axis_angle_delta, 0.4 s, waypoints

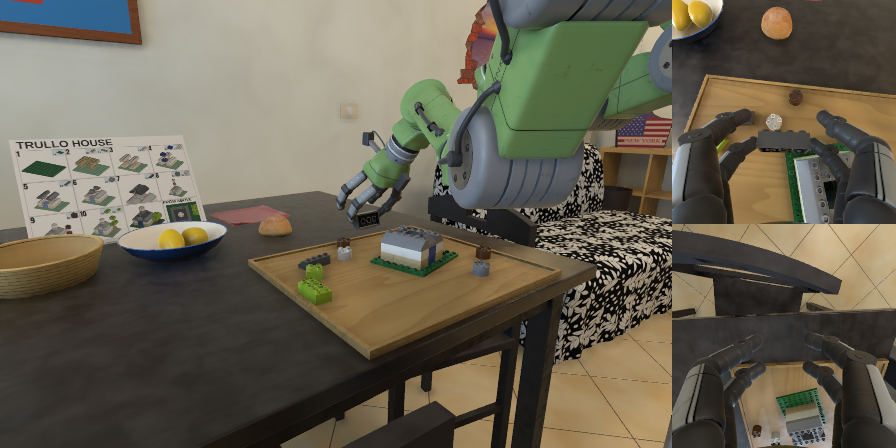R 476 -338 152, 0 0 -100, -100 2 0, 45, tips 18 -31 147, 18 30 147, -18 30 147, -18 -30 146. L 491 53 126, 62 6 -78, 10 -99 0, 72, tips 19 44 147, 18 -44 147, -18 -37 147, -18 37 146. Base. Camera -137 541 303, 80 -54 -26, -56 -83 -1

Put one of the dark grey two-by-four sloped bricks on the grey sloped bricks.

right position: 0.0 0.0 0.0; rotation: -0.92 -0.38 -0.05 0.1; gripper: 4.5; thumb: 0.0 0.0 0.0; index: 0.0 0.0 0.0; middle: 0.0 0.0 0.0; ring: 0.0 0.0 0.0
left position: -5.6 4.5 0.3; rotation: 0.20 -0.81 0.55 24.6; gripper: 7.3; thumb: 0.0 0.0 0.0; index: 0.0 0.0 0.0; middle: 0.0 1.4 -0.2; ring: 0.0 -1.4 -0.2
